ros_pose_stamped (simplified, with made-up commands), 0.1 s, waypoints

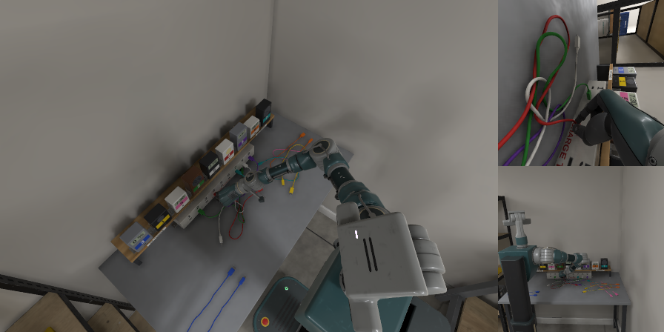R 609 -130 37, 70 1 -72, -2 100 0, 0, tips 16 36 124, 17 50 125, 6 45 62, -11 43 56, -22 42 51. Base. Camera 174 202 1119, 34 -43 -83, -79 -62 0
pose: {position: {x: 0.6090, y: -0.1297, z: 0.0373}, orientation: {x: -0.012, y: 0.927, z: 0.003, w: 0.376}}
gripper: {position: 0.0000}
thumb: {thumb_x: 0.0161, thumb_y: 0.0358, thumb_z: 0.1237}
index: {index_x: 0.0173, index_y: 0.0498, index_z: 0.1246}
middle: {middle_x: 0.0064, middle_y: 0.0449, middle_z: 0.0624}
ring: {ring_x: -0.0106, ring_y: 0.0434, ring_z: 0.0557}
little: {little_x: -0.0221, little_y: 0.0421, little_z: 0.0511}
base: {forward: 0.0000, left: 0.0000, turn_left: 0.000}

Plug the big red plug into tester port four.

pose: {position: {x: 0.6238, y: -0.1368, z: 0.0392}, orientation: {x: -0.004, y: 0.923, z: 0.000, w: 0.385}}
thumb: {thumb_x: 0.0201, thumb_y: 0.0707, thumb_z: 0.1065}
index: {index_x: 0.0242, index_y: 0.0178, index_z: 0.1045}
middle: {middle_x: 0.0065, middle_y: 0.0450, middle_z: 0.0624}
ring: {ring_x: -0.0108, ring_y: 0.0437, ring_z: 0.0553}
little: {little_x: -0.0217, little_y: 0.0421, little_z: 0.0513}
base: {forward: 0.0002, left: 0.0000, turn_left: 0.000}
